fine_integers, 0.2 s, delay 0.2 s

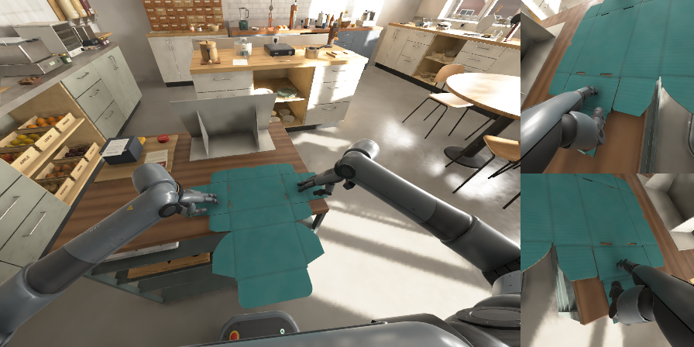R 482 -283 883, -23 -25 -94, 64 69 -34, 54, tips 28 82 93, 33 143 96, 6 160 91, -22 145 96. L 439 191 882, -27 20 -94, -76 55 34, 54, tips 28 -82 93, 33 -143 96, 6 -161 90, -22 -145 96. Base. Camera 130 -7 1412, 69 -6 -72, -9 -100 0
48238,-28308,88257,-10889,-27720,4791,5354,2805,8156,9279,3333,14272,9630,560,16048,9106,-2198,14520,9607,43937,19075,88249,13422,-26288,-4603,5357,2811,-8185,9344,3331,-14256,9639,560,-16130,8989,-2194,-14473,9619,0,0,0

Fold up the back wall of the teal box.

47211,-29400,88407,-10737,-27701,4954,5205,2807,8148,9283,3389,14345,9581,560,15660,9704,-2232,14498,9583,42316,17943,88344,13308,-26192,-4688,4898,2821,-8199,9259,3354,-14241,9654,560,-15120,10406,-2201,-14551,9495,-8,0,-4
